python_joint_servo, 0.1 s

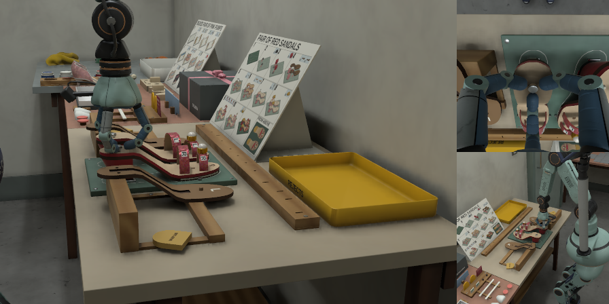R joints 7 22 139 4 12 -71, 297 -42 73, 0 0 -100, 50 87 0, 20, tips 0 -18 132, 15 9 132, -16 9 132. Torso joints 281. Base. Camera 191 -1159 377, 27 92 -27, 96 -28 1
arm.servo_j([0.126, 0.378, 2.426, 0.067, 0.207, -1.240])
arm.gripper.move(0.020)
arm.move_thumb(0.000, -0.018, 0.132)
arm.move_index(0.015, 0.009, 0.132)
arm.move_middle(-0.016, 0.009, 0.132)
torso.move(0.281)
base.move(0.000, 0.000, 0.000)

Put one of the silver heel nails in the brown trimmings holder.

arm.servo_j([0.126, 0.391, 2.424, 0.068, 0.196, -1.241])
arm.move_thumb(0.000, -0.017, 0.132)
arm.move_index(0.014, 0.008, 0.131)
arm.move_middle(-0.014, 0.009, 0.131)
